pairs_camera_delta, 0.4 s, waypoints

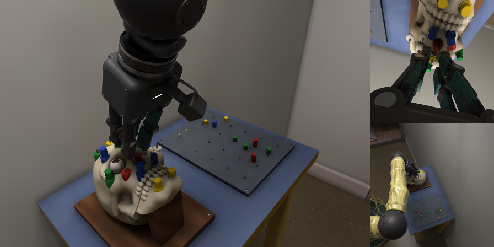R -84 21 410, -27 62 74, -68 42 -60, 17. Camera 414, -5 -84 -54

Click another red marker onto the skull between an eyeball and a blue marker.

position x=+33 y=-40 z=+1 rotation rx=-0.3 ry=-5.1 rz=-3.3 grip=+6
